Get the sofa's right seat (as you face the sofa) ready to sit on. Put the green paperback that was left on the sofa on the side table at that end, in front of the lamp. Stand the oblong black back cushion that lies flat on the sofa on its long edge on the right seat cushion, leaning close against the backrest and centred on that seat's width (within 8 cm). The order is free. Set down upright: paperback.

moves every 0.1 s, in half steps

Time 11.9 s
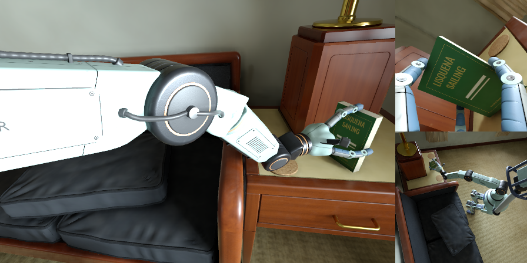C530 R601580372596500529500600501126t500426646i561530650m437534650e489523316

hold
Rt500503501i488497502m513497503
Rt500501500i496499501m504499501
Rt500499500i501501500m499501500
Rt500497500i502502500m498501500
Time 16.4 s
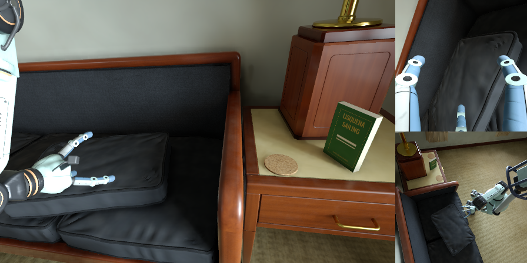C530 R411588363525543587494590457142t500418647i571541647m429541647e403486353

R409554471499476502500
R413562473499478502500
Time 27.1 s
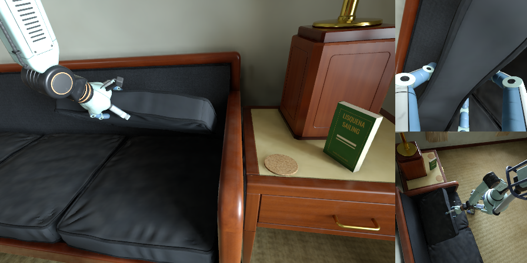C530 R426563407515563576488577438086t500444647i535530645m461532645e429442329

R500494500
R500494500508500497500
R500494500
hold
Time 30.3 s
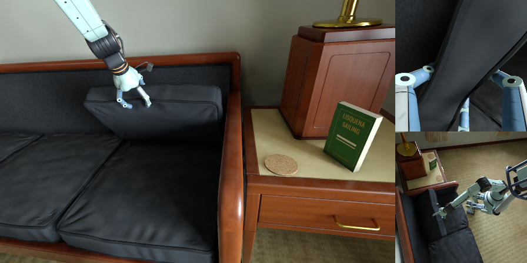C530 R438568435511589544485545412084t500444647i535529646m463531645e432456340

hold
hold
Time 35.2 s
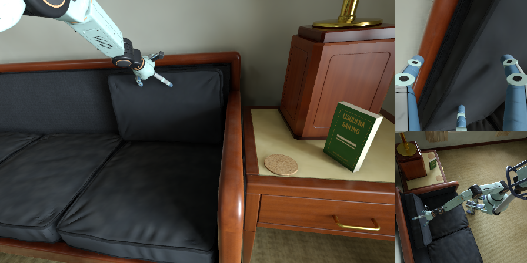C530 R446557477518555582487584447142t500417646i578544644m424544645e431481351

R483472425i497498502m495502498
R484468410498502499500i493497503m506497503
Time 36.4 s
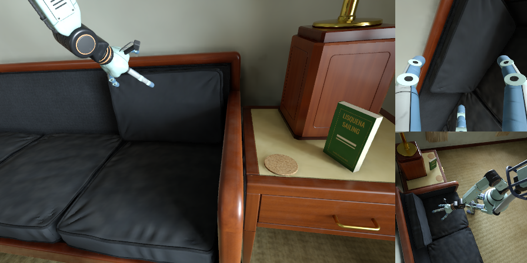C530 R438542433520558579486581444142t500418647i571541647m429541647e432439327

hold
hold
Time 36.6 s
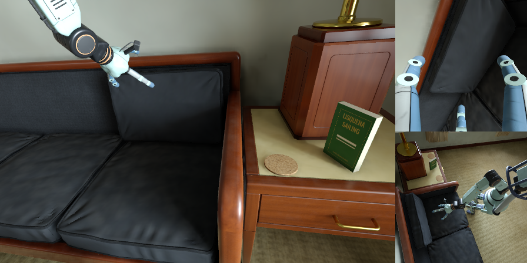C530 R438542433520558579486581444142t500418647i571541647m429541647e432439327

hold
hold
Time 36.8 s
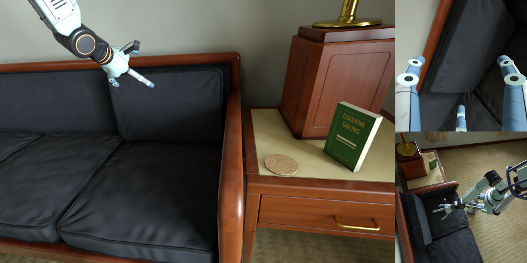C530 R438542433520558579486581443142t500418647i571541647m429541647e432439327

hold
hold
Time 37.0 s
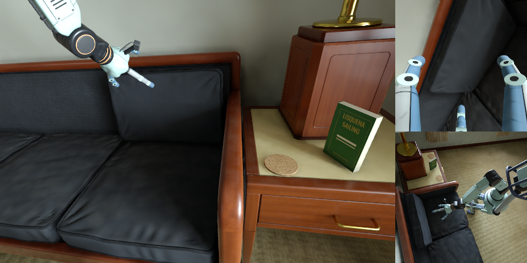C530 R438542433520558579486581443142t500418647i571541647m429541647e432439327

hold
hold
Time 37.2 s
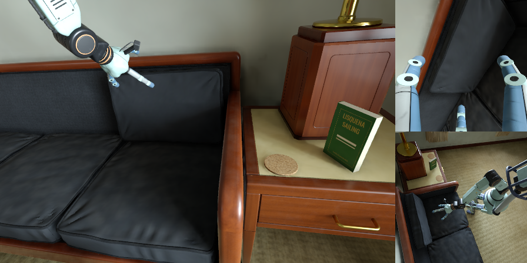C530 R438542433520558579486581443142t500418647i571541647m429541647e432439327

done
